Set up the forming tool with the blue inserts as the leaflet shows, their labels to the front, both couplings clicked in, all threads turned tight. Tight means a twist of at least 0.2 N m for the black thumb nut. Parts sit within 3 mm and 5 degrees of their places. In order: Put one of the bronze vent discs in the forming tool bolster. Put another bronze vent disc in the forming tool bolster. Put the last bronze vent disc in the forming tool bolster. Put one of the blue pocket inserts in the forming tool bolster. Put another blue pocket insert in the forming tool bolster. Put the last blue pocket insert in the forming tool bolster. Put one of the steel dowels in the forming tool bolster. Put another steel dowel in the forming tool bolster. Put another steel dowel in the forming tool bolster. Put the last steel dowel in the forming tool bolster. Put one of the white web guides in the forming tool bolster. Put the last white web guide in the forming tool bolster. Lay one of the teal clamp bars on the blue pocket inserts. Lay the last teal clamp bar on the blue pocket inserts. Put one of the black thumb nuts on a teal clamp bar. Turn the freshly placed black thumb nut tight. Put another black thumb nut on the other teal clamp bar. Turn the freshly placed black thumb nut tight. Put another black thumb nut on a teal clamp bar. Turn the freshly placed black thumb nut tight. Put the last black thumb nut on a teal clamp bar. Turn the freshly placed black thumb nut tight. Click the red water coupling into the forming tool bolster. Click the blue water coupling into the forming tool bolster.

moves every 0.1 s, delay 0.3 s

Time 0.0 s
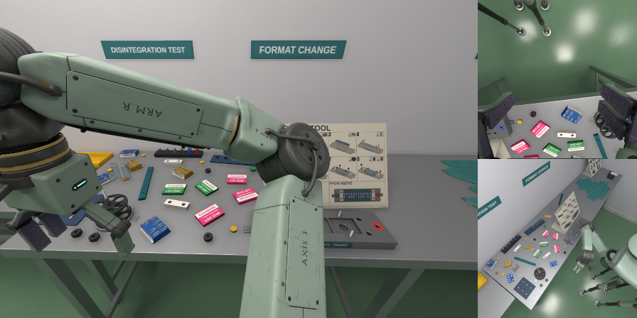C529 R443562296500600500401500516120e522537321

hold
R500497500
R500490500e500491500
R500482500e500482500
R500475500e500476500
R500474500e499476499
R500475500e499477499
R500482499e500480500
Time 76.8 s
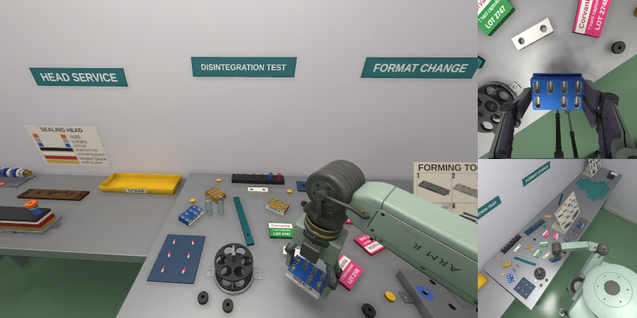C529 R542606312500600500577500436075e589555237

R571501498500485499500e496501481
R569501498500485499500e496497488
R571500498500485499500e498499494
R570499498500485499500
R571500498500485499500e503506505
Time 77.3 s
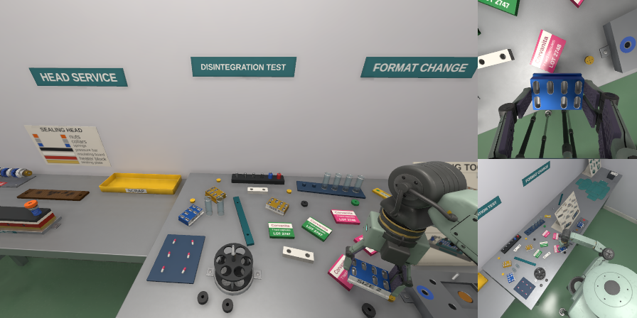C529 R577605311499600500589501455075e588561223

R569500499500485499500e501494509
R569500498500486498500e501492513
R568500498501488498500e504498519
R564500498501489498500e505504521
R550500499500492499500
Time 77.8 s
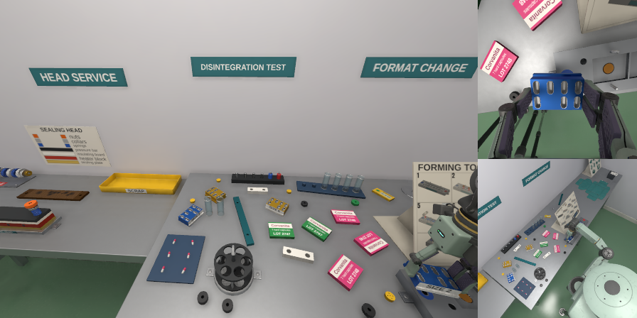C529 R612605310498600499598501480075e588561224

R537500499500495498500
R519500500
R508500500500499499500
hold
hold
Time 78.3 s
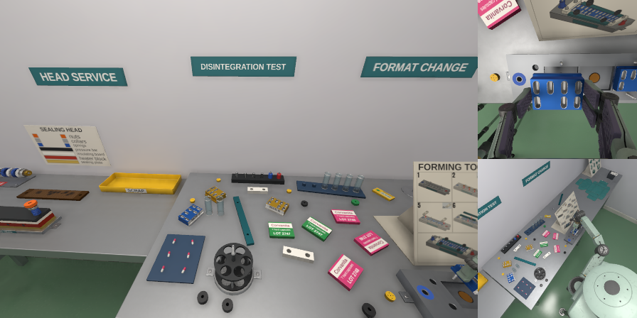C529 R637605309499600500600501494075e590561234

hold
hold
R500512500
R500525500
R500531500
R500524500
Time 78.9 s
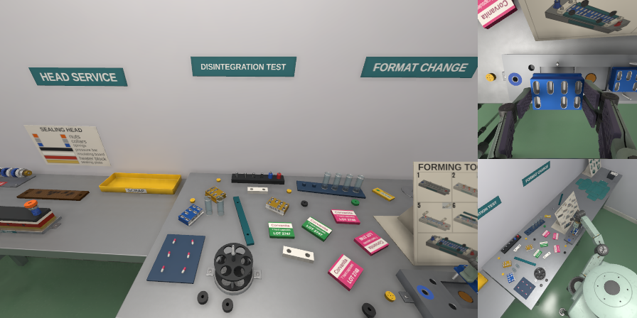C529 R638605309500600500600500494075e590561235

R499516500
R499511500
R500507500
R500505500
R500503500
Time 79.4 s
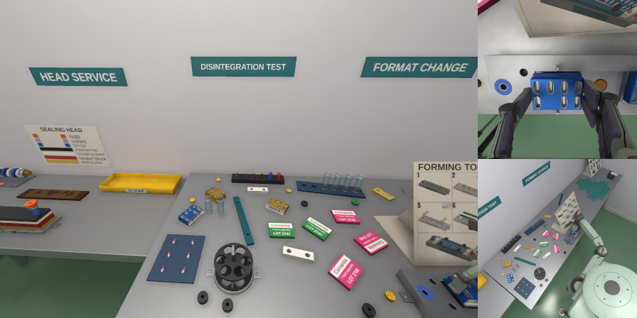C529 R638618309500600500600500494075e591567233

R500501500
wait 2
R500504500
R500507500
R500510500
R500511500
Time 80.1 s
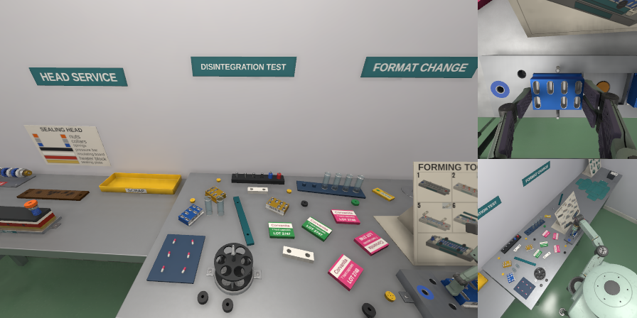C529 R638620309500600500600500494075e591568233

R500513500
R500515500
R500517499
R500518499
hold
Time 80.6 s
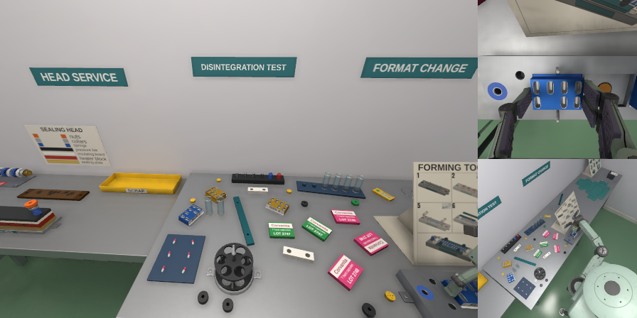C529 R638621310500600500600500494075e592569233

hold
R500509500
R500502500499500500510
R500500499
hold
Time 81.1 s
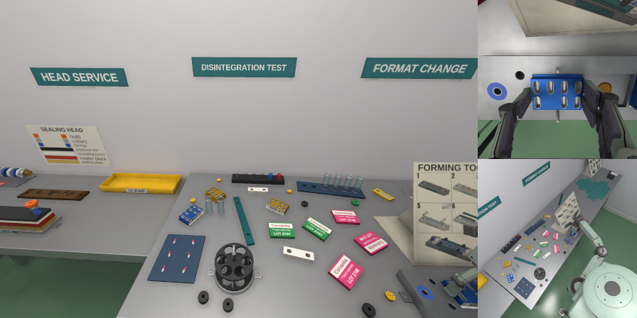C529 R639622310500600501600500494075e592570233

hold
R500499500
hold
hold
hold
hold
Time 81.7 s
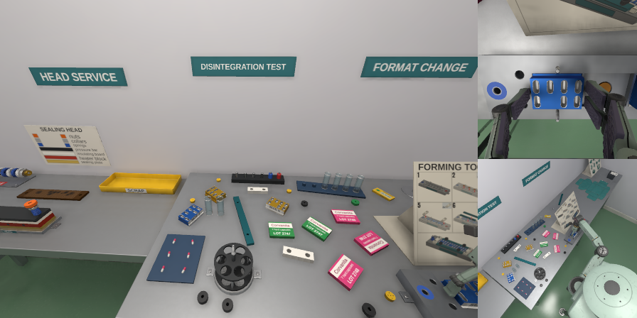C529 R638621309500600500600500494085e591569232

R500485500
R498468501500499500486
R490455504500497500500
R479454509500493500500
R460470516500487500500
R443486523500482500500
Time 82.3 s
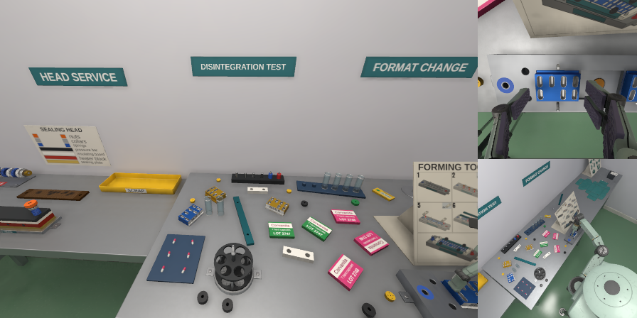C529 R638615309500600500600500495085e591566233

R435498525500479501500
R435501525500477501500
R433501526500475501500
R433501526500474501500
R433501526500472501500
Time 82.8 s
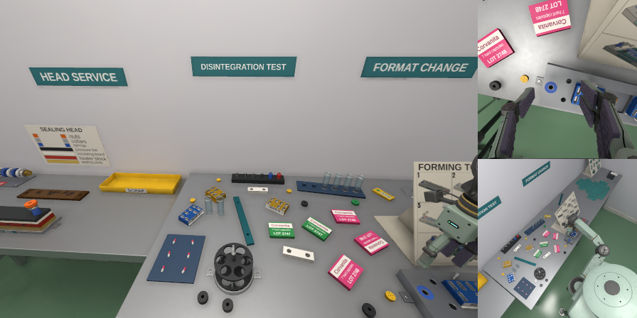C529 R613602319501600500597499522071e589559233

R434501526500471501500
R432501527500469501500
R434501526500470501500
R433501526500469501500
R433500526500468501500
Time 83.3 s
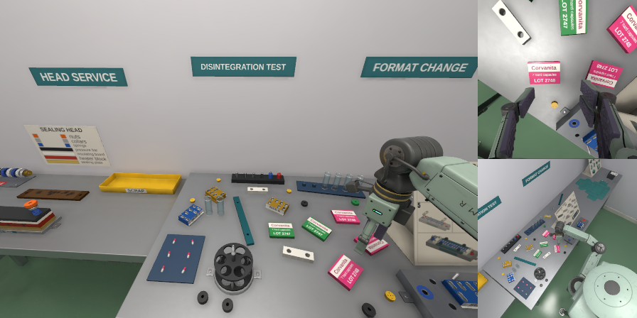C529 R582602331501600500579499561071e590558242

R434500526500468501500
R433500526500468501500
R434501525500469500500
R434501525500469500500
R436500525500469501500
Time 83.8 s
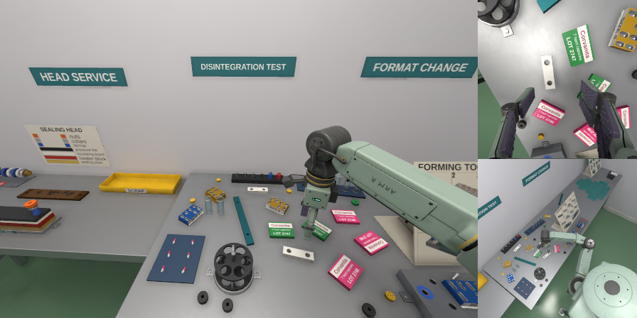C529 R545602345500600500530500596071e588558264

R436500525500470501500
R434500526501470501500
R434500526501471500500
R433500526501472500500
R434500525500474501500
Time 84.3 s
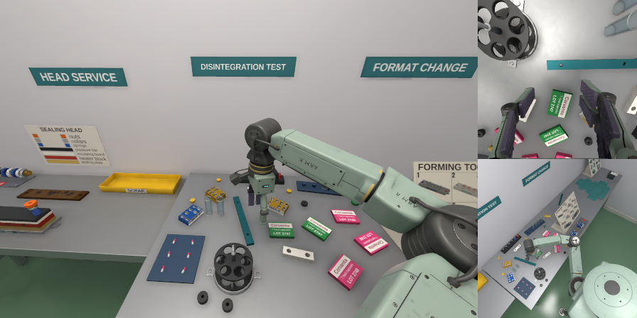C529 R512603358501600499475501597071e576558292

R435500526500475501500
R434501526501476501500
R437501525501479500500
R443502523501482500500
R457507518501486501500
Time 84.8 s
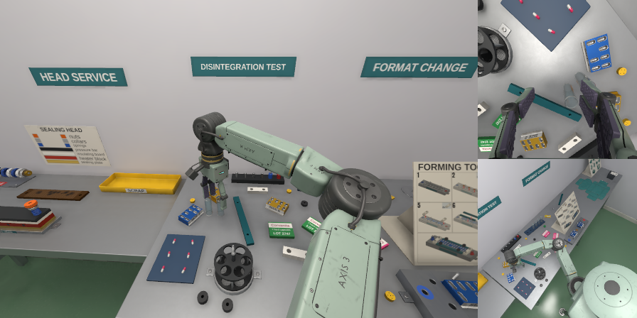C529 R478603371501600499433501574071e552558317

R474513511501491501500
R490511506
R497505502
hold
hold
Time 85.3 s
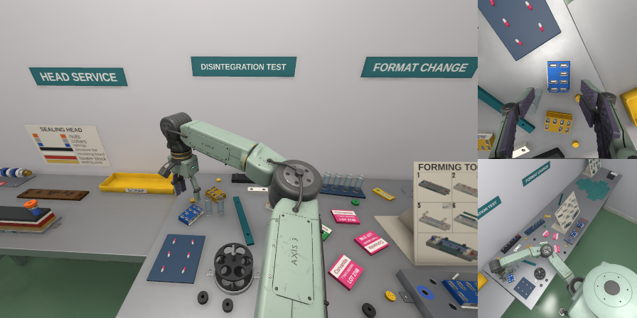C529 R456605379501600499417501555071e528560329

hold
hold
R500499501
hold
R501500501
hold
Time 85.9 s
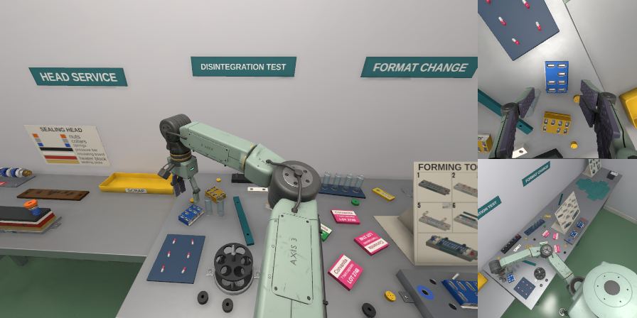C529 R455607379500600500416500555071e528561329

hold
hold
R499510497500499500500
R499521495
R500532496
R501535499
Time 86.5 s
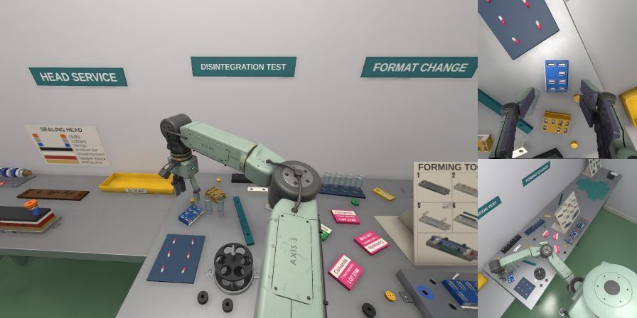C529 R455606380500600500416500555071e528561329

R501532500
R500526500
R500516500
R500510500
R500505500
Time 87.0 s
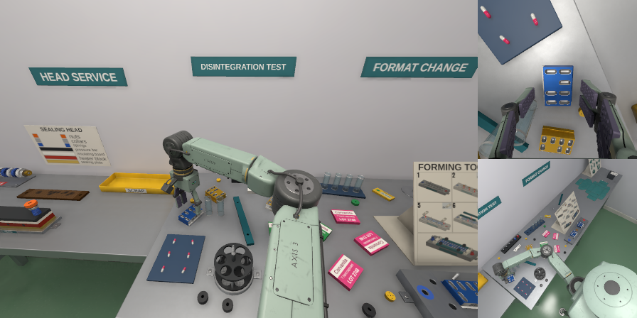C529 R455621378500600500416500554071e530568330

R500503500
hold
R500500500500500500468
hold
hold
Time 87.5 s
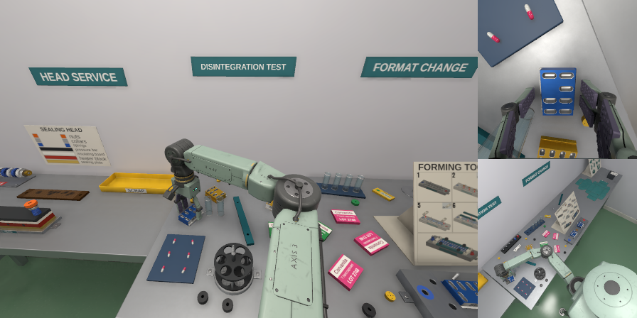C529 R455626378500600500416500554071e531570330

hold
hold
hold
hold
hold
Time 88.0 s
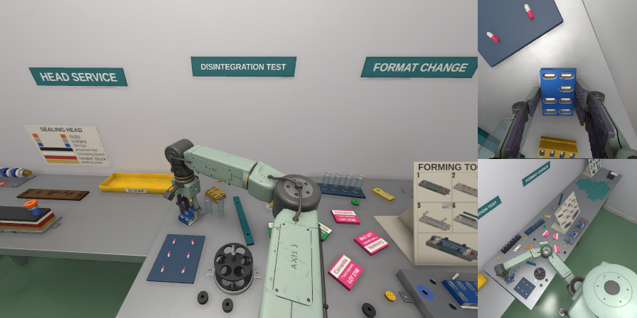C529 R455626378500600500416500554052e531570330

hold
hold
hold
hold
R500485500
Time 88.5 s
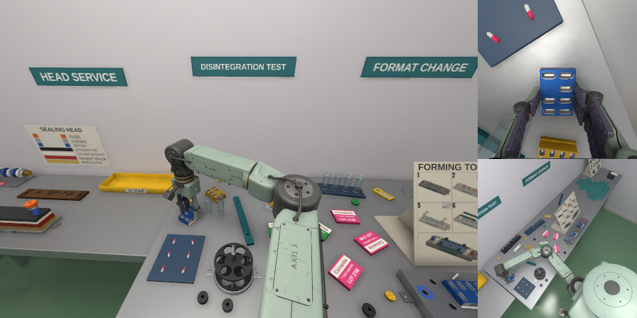C529 R455626378500600500416500554049e531570330

R500468500
R500449500
R503441499
R518450493500502500500
R536465487500504500500
R554483481500505500500
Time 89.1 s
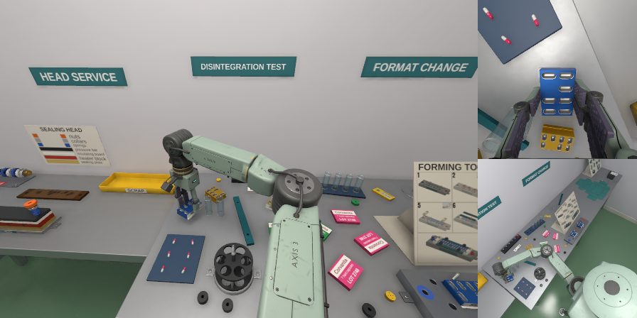C529 R455615378500600500416500554049e530565329

R562494478499506500500
R565500476499508500500
R566501476499509500500
R567500476500509499500e551496456
R567500476499509499500e546491451
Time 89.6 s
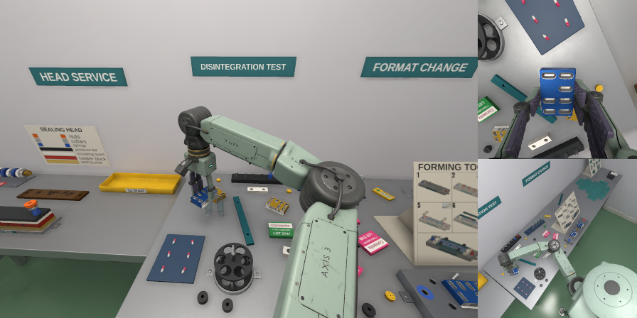C529 R474599372500600501419499559049e546557320

R565500476499509500500e541494450
R567500475499510500500
R566500476499510500500
R565500476499510500500
R565500476500511500500
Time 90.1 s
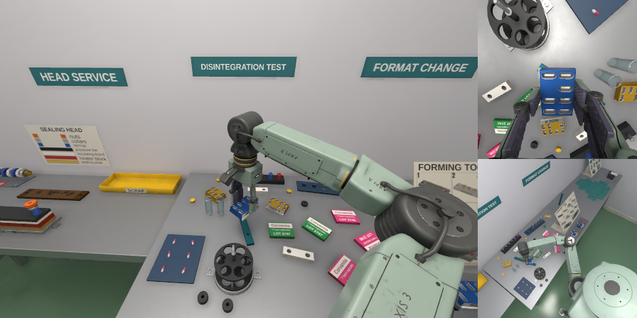C529 R504599361500600500429500570049e571556297

R566500476500511499500e518493446
R566500476500511499500e513489446
R564499476499511499500e510495451
R566499476500511500500e509504455
R565500477500510500500e507507460
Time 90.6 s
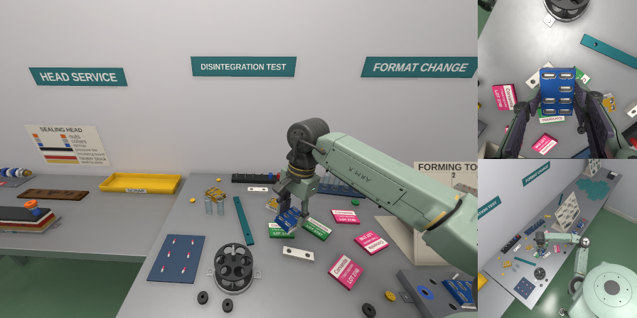C529 R541599347500600501444499583049e586558271

R566500476500510500500e504505465
R566500476499510499500e502503468
R564499477500510499500e497490471
R565499477500510499500e496489474
R565498476500510499500e497495481
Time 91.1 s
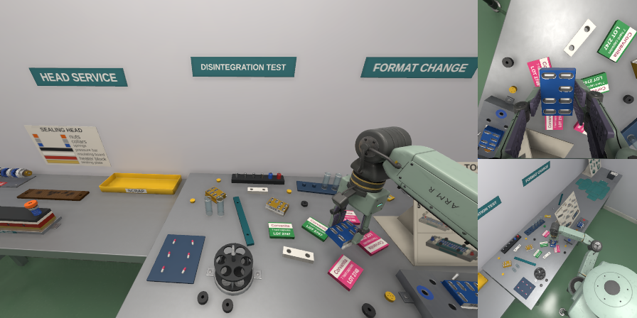C529 R571600336499600501459499591049e590559248

R566499476500509500500e500504487
R566500476500508500500e501505493
R566500477500508499500e501503498
R562499478500507499500
R557501480500506499500
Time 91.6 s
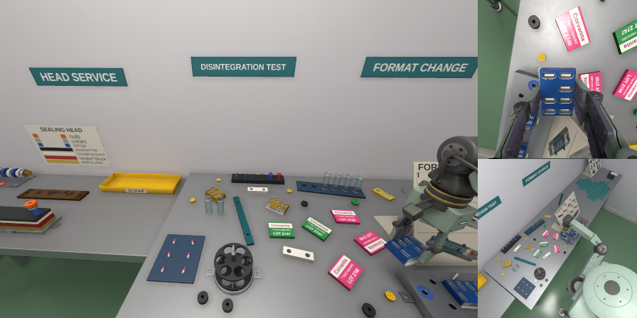C529 R608599323499600500477500597049e589557237

R540509486500504499500
R523516493500503498500
R509512499
R503504500
R500500501500500500500
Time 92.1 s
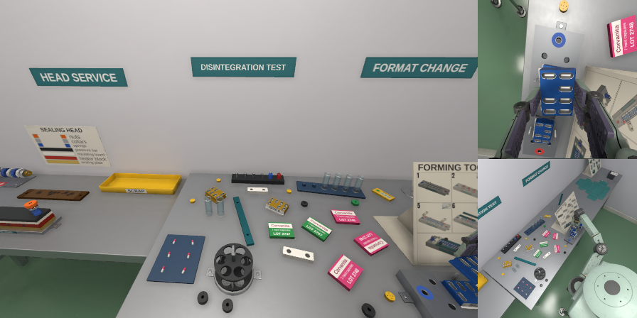C529 R637601312499600500488499599049e590560238

hold
B502500499
R499499500 B510502490
B525504473
B540506457
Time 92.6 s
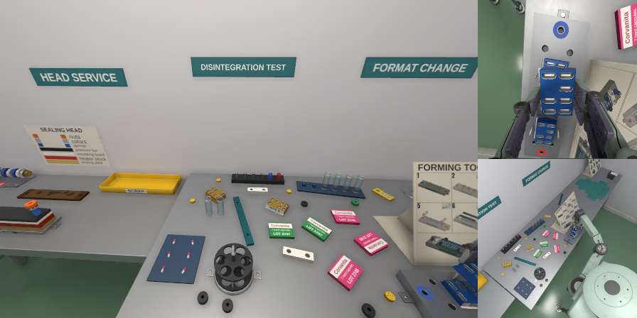C529 R640605312500600500490500599049e590561238

B547507451
B543507455
B530505469
B513502486
hold
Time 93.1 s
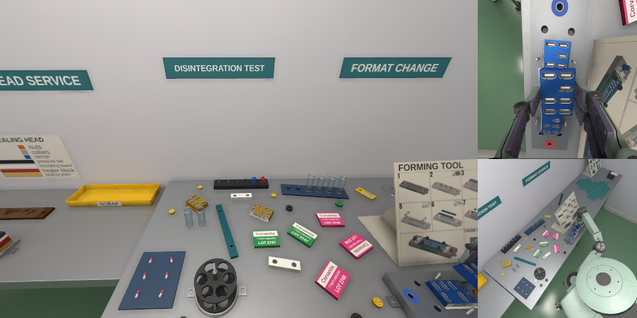C529 R639605312500600500490500599049e590561237

hold
R500498499
hold
hold
hold
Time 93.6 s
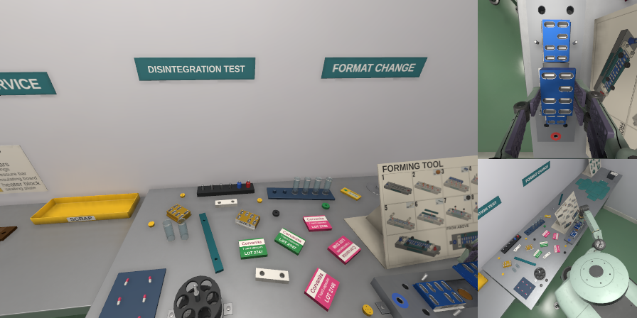C529 R639604312500600500490500599049e591561238

R500513499
R501526498
R501531498
R501523500
R500516501
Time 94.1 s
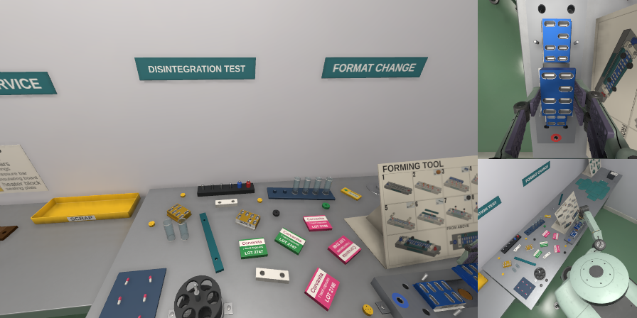C529 R640608311500600500490500599049e591562237

R500511500
R500508499
R500505500
R500503500
hold
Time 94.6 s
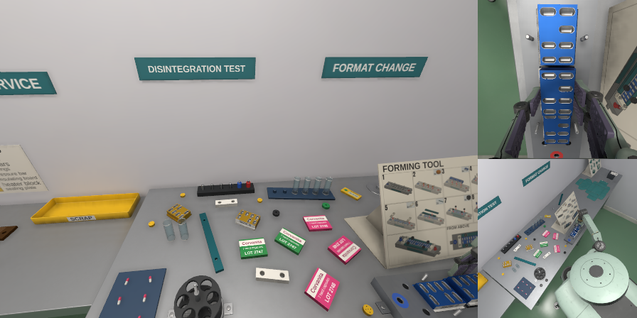C529 R640618311500600500490500599049e592568235

R500500500
R500500500
hold
R500503500
R500507500
R500510500
R500513500
R500515500
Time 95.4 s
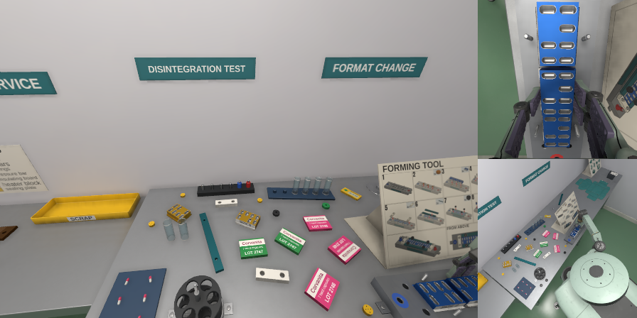C529 R640619311500600500490500599049e592568235

R500516500
R500517500499500501500
R500518500
hold
R500518500
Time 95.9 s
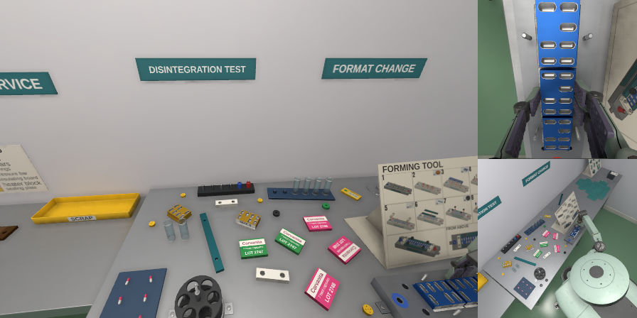C529 R640621312501600501490499599049e592570235

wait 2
R500509500
R500502500500500501513
R500500500
R500499500
hold
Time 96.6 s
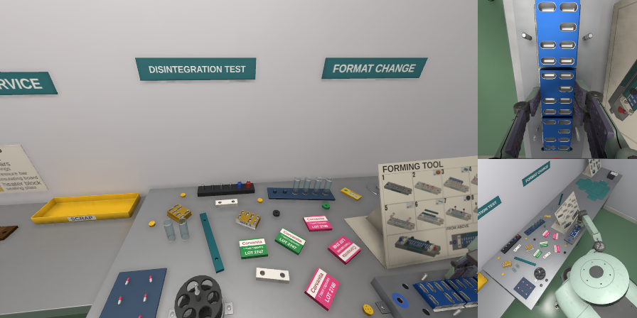C529 R640621311501600500490500599049e592569236

hold
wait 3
R499501499
hold
hold
hold
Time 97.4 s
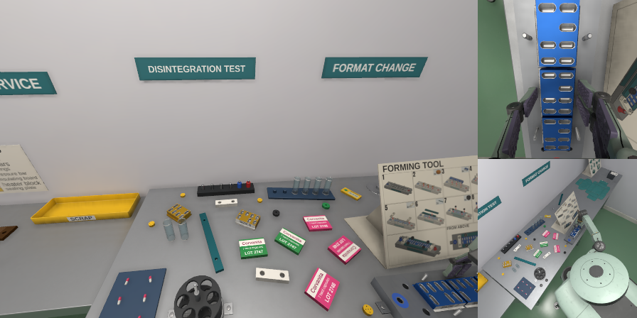C529 R640621311500600500490500599062e592569235

R500485500500500500462
R499469501500499500500
R491453505500496499500
R480450511500493499500
R464457520500490499500
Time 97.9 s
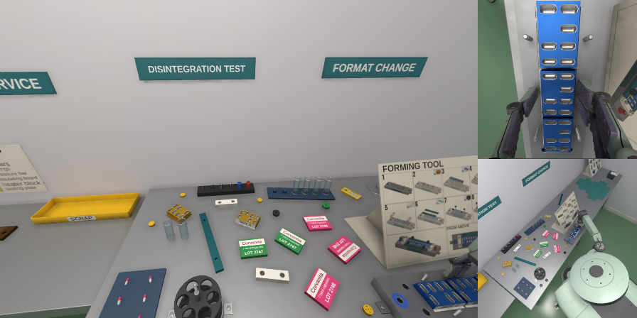C529 R639619311499600500490500599062e592568235

R451473527500489499500
R443486532500487499500
R441495533500487500500
R439500534500486500500
R440501533500486500500
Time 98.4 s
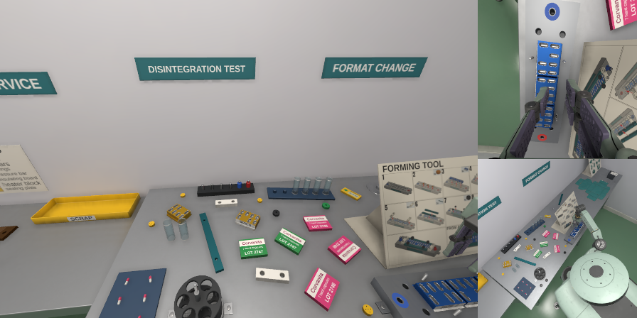C529 R626598318502600501477500597024e590558238

R439501534501485500500
R440500533501484500500
R440500533501484499500
R440500533501484499500
R439500534501483500500
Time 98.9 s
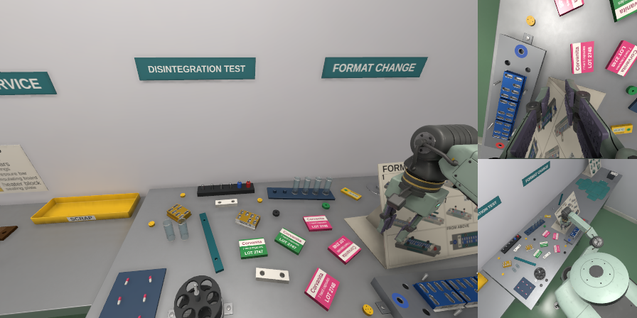C529 R596597335503600501454500589024e589555246

R441500533501483500500
R441500533501483500500
R440500533501483499500
R439500534501483499500
R440501534502483500500
